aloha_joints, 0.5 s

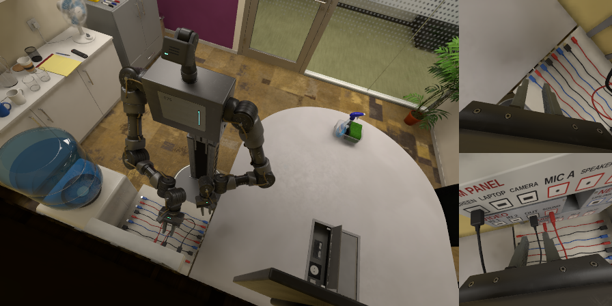R joints 38 -6 -69 82 11 -88 58, 555 92 1014, 59 2 -80, 1 -100 -1, 29. L joints 9 34 -59 118 1 -92 94, 373 217 903, 38 19 -91, 54 -84 5, 29. Torso joints 942. Base. Camera 702 331 2128, -52 -8 -85, -33 94 11
[0.161, 0.587, -1.023, 2.059, 0.023, -1.605, 1.637, 0.26, 0.661, -0.103, -1.200, 1.439, 0.198, -1.528, 1.004, 0.26, 0.942, 0.000, 0.000, 0.000]

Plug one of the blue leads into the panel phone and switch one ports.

[0.162, 0.587, -1.024, 2.059, 0.022, -1.606, 1.638, 0.26, 0.511, 0.041, -1.251, 1.812, 0.274, -1.759, 1.099, 0.26, 0.942, 0.000, 0.000, 0.000]
